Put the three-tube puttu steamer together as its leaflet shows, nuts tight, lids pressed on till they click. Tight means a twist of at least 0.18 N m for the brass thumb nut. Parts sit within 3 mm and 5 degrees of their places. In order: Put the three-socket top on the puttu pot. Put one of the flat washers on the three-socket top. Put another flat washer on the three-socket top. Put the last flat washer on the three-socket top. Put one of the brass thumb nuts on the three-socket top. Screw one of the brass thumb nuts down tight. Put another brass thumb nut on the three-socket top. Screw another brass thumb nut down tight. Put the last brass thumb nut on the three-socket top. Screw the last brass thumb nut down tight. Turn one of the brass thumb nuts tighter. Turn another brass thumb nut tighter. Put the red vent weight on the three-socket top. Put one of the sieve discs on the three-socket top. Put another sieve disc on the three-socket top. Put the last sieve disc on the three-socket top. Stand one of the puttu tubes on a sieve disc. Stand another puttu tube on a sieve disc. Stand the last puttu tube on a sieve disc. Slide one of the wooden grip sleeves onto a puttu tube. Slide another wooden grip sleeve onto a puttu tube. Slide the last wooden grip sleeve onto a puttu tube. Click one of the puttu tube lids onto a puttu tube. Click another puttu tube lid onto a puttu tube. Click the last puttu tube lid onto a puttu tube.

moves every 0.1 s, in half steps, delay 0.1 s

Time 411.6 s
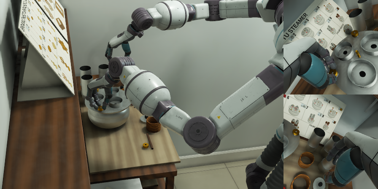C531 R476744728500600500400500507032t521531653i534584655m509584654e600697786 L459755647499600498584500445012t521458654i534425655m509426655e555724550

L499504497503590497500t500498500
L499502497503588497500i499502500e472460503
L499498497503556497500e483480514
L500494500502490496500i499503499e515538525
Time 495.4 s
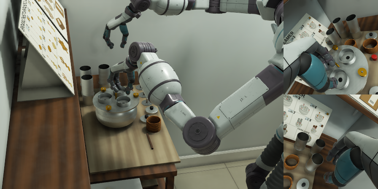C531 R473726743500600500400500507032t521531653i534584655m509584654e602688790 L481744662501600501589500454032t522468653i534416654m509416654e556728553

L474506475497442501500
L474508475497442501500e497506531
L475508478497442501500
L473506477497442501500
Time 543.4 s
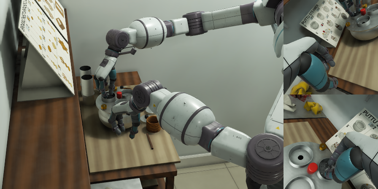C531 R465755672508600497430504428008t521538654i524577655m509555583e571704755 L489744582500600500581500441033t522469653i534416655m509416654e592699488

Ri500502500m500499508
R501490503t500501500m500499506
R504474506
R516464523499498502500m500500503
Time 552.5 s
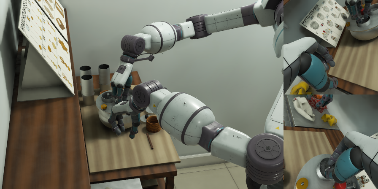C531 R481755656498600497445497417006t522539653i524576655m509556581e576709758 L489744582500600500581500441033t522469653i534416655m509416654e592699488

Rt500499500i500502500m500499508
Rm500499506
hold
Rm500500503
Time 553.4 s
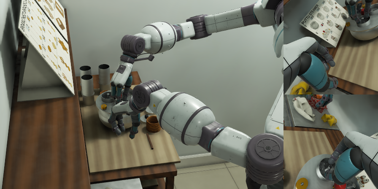C531 R481755656498600497445497417008t521538653i524579655m509554593e577712757 L489744582500600500581500441033t522469653i534416655m509416654e592699488

Re518560466
Re517560464
Re516558461
Re515558457
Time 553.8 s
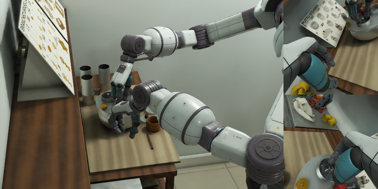C531 R482755656499600496445496417008t521538653i524579655m509554593e581724750 L489744582500600500581500441033t522469653i534416655m509416654e592699488

Re513546462
hold
hold
hold
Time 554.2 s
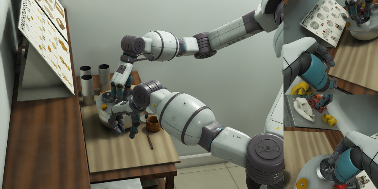C531 R481755656498600497444496417009t521538653i524579655m509554593e582730745 L489744582500600500581500441033t522469653i534416655m509416654e592699488

hold
hold
R500496500
R501480503
R501462507
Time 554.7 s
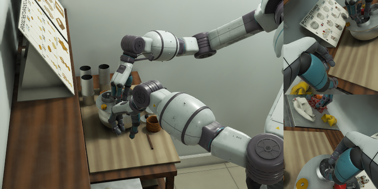C531 R482754656498600497444497417009t521538653i524579655m509554593e582729746 L489744582500600500581500441033t522469653i534416655m509416654e592699488

R505448527
R512448552500502500500
R520466586
R524490610501504498500
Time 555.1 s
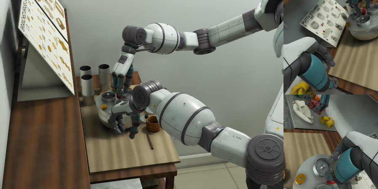C531 R484744666498600497444497417009t521538653i524579655m509554593e584725753 L489744582500600500581500441033t522469653i534416655m509416654e592699488

R529512623
R529522625501504498500
R529528623
R528528623501504498500
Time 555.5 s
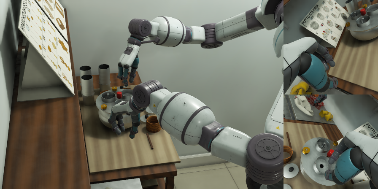C531 R490747691498600498442497419009t521538653i524579655m509554593e598724767 L489744582500600500581500441033t522469653i534416655m509416654e592699488

R528530623502504496500
R528530623
R528530623503504499500
R528530623503504499500
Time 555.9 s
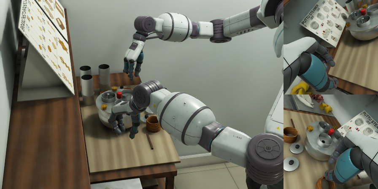C531 R496753715499600499440498420009t521538653i524579655m509554593e611722779 L489744582500600500581500441033t522469653i534416655m509416654e592699488

R528534621503504499500
R527540618501504498500
R524554606501504498500
R520566586
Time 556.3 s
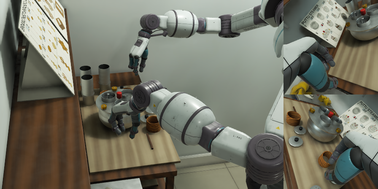C531 R501761739500600499438499422009t521538653i524579655m509554593e623719786 L489744582500600500581500441033t522469653i534416655m509416654e592699488

R514572557503502499500
R507568532
R503554512
R501536503
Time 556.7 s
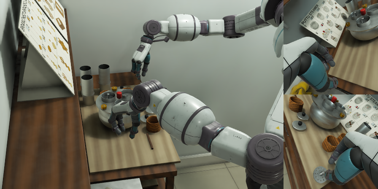C531 R503775747500600500437500422009t521538653i524579655m509554593e627722786 L489744582500600500581500441033t522469653i534416655m509416654e592699488

R500518500
hold
hold
hold
R499514502
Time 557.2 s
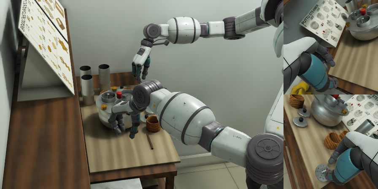C531 R503777747500600501437500422009t521538653i524579655m509554593e628723786 L489744582500600500581500441033t522469653i534416655m509416654e592699488

R498526504
R499534502
R499526502
R500516500
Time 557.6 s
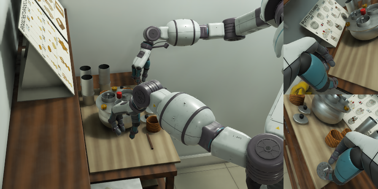C531 R503782748500600501437501422009t521538653i524579655m509554593e627725784 L489744582500600500581500441033t522469653i534416655m509416654e592699488

R501506498
hold
hold
hold
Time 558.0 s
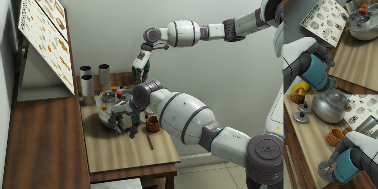C531 R503783748500600501437501422009t521538653i524579655m509554593e628725784 L489744582500600500581500441033t522469653i534416655m509416654e592699488

Rt500504500i500495500
Rt500505500i500493500
Rt500505500i501493500
Rt500505500i501493500
Rt500505500i501493500
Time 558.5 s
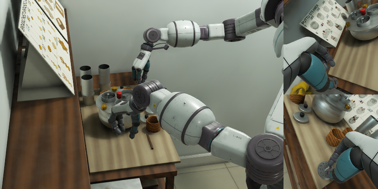C531 R503783748500600501437501422000t521542654i524572656m509554593e628725784 L489744582500600500581500441033t522469653i534416655m509416654e592699488

Rt500502499i501495498
Rt500505498i501493497m500500497
Rt501506498m500499496
R499492497t501509498i501492498m500500496
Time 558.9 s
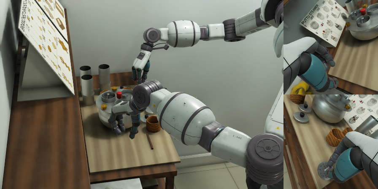C531 R503783748500600501437501422000t521543653i524570655m509554590e628725784 L489744582500600500581500441033t522469653i534416655m509416654e592699488

R497478492497498501500m500500496
R493462477497496501500
R490454460500492500500t501507498m500500496
R486446439501488498500
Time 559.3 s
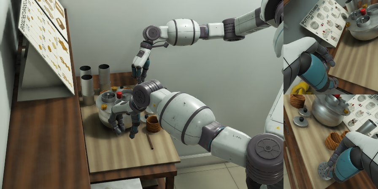C531 R502777743500600500439500421000t521543653i524571656m509554586e626724784 L489743582500600500581500441033t522469653i534416655m509416654e592699488

R482440424500484500500m500500496
R479438411500482500500e447492482
R478438404500482500500m500501498
R478438404500482500500
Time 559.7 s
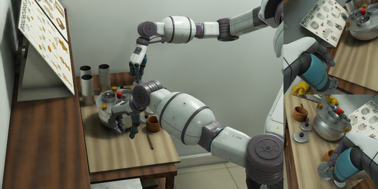C531 R498765726500600500449500414000t521543653i524570656m509554582e615723781 L489744582500600500581500441033t522469653i534416655m509416654e592699488

R478438404498480499500
R478438404498480499500
R476438403500482500500
R476440403500482500500
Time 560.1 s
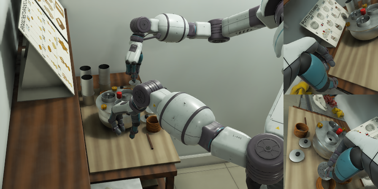C531 R494752707500600500460500408000t521543653i524570656m509555581e602722773 L489744582500600500581500441033t522469653i534416655m509416654e592699488

R477440401500482500500
R479446402498482499500
R480456405498484499500
R482480419500486500500
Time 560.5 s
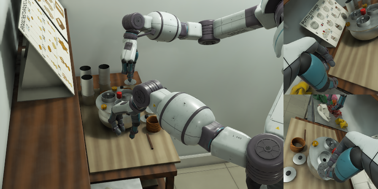C531 R489742687500600500472500404000t521543653i524570656m509555581e587720762 L489744582500600500581500441033t522469653i534416655m509416654e592699488

R484508438500492500500
R491528463
R497532483
R499520497
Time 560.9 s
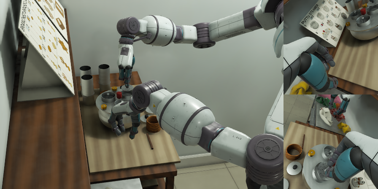C531 R487745678500600500476500403000t521543653i524570656m509555581e583721756 L489744582500600500581500441033t522469653i534416655m509416654e592700488

hold
hold
hold
R499510497
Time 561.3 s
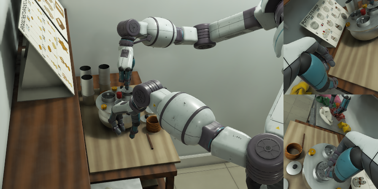C531 R487746678500600500475500403000t521543653i524570656m509555581e584722756 L489744582500600500581500441033t522469653i534416655m509416654e592699488

R500516496
R500520496
R499516497
R500520500
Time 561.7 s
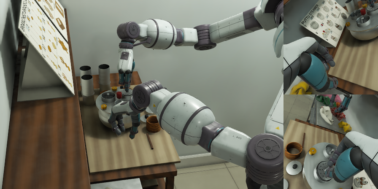C531 R487750678500600500475500403000t521543653i524570656m509555581e584723755 L489744582500600500581500441033t522469653i534416655m509416654e592699488

R500524500
R500524500
R500520500
R500514500
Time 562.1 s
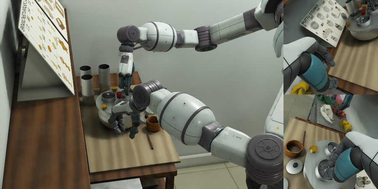C531 R487754678500600500476500403000t521543653i524570656m509555581e585725755 L489744582500600500581500441033t522469653i534416655m509416654e592699488

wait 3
R500502500t501504499i501496499
Rt501500500i500499500
Rt500499500i500501500
hold
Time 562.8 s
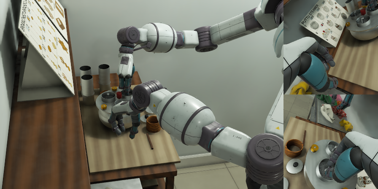C531 R487755678500600500475500403001t521542654i524571656m509555581e585725755 L489744582500600500581500441033t522469653i534416655m509416654e592699488

Rt500499500i500501500
Rt500499500i500501500
Rt500495500i499505500m500500501
Rt500494500i499508499m500501504
Rt500496500i499506499m500501505
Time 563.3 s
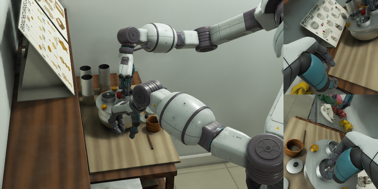C531 R487755678500600500475500403006t521538654i524574656m509555582e585725755 L489744582500600500581500441033t522469653i534416655m509416654e592699488

Rt501500500m500501505
Rm500498506
Rt500501500m500498505
R500490500t500501500m500499504
